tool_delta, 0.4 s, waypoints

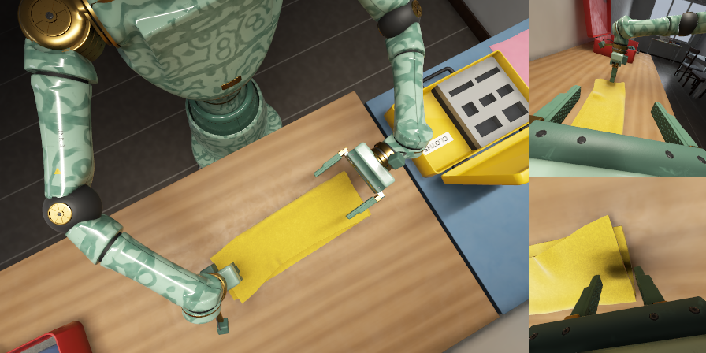R -108 830 -100, 9 99 7, -85 12 -51, 51. L 158 692 100, -79 20 -57, -59 0 81, 110. Base. Camera 874, -1 98 20, 100 1 0

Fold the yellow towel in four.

R501503528500500500500 L500500500
